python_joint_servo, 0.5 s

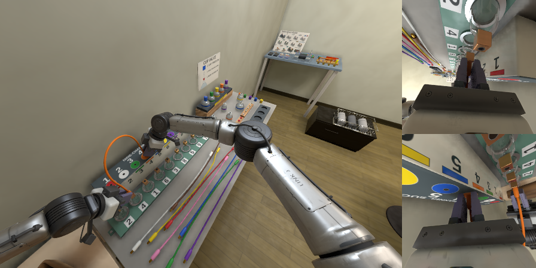R joints 86 14 -93 62 114 -59 -50, 656 29 119, 2 58 -81, -100 2 -1, 12. L joints 100 48 -118 117 74 -34 20, 511 144 89, 33 -48 -81, 83 56 0, 12. Torso joints 418. Base. Camera 234 -34 607, 62 -30 -72, -43 -90 0
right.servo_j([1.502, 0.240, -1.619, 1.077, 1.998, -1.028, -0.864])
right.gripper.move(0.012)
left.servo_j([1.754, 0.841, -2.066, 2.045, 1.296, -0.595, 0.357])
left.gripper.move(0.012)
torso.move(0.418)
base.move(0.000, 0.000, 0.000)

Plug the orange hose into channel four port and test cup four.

right.servo_j([1.498, 0.235, -1.600, 1.057, 2.006, -1.044, -0.885])
right.gripper.move(0.000)
left.servo_j([1.757, 0.845, -2.058, 2.041, 1.310, -0.592, 0.343])
left.gripper.move(0.000)
torso.move(0.417)
